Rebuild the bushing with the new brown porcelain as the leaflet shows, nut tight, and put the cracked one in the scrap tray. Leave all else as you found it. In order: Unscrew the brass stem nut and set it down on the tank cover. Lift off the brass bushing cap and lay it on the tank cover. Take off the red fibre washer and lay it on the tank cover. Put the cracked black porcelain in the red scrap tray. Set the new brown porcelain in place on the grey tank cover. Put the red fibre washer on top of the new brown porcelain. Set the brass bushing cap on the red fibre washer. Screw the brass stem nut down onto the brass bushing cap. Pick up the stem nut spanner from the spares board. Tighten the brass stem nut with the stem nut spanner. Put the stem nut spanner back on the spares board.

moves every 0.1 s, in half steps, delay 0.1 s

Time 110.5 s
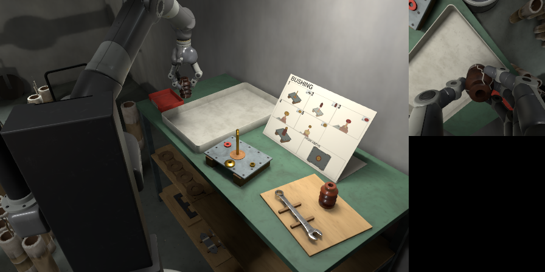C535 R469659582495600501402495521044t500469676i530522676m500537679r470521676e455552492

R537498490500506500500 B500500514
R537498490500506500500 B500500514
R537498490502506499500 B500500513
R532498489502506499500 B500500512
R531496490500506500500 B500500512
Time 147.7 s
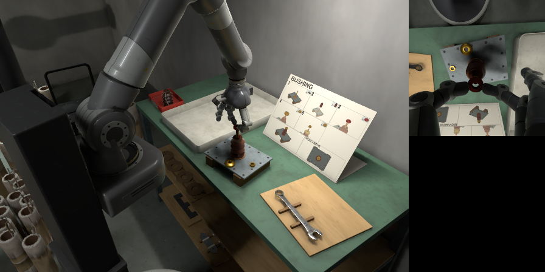C535 R522672507500600500454500589023t500474658i530596676m500520660r470608670e486529452

R501502502
R501504502
R500508500
R502510499
R502512499
R500512500
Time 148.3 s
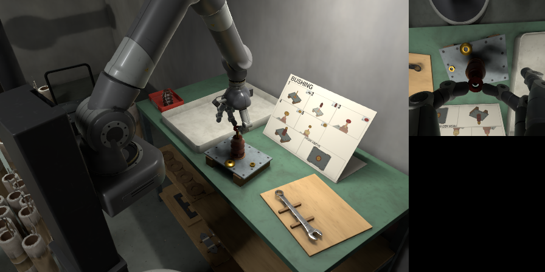C535 R522674507500600500454500589023t500474658i530596676m500520660r470608670e487530452

R500516500
R499520498
R500524500
R500524500
R500520500
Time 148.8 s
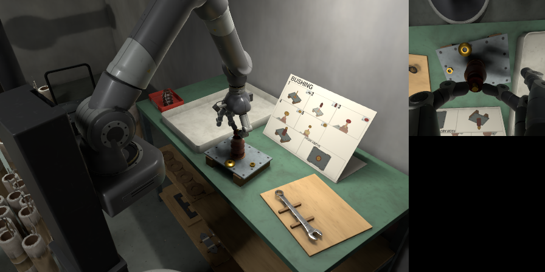C535 R522679508500600500454500589023t500473658i530596676m500520660r470608670e489533454

R500514500
R500508500
hold
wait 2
Rt500503499m500496499
Rt500500499m500499500
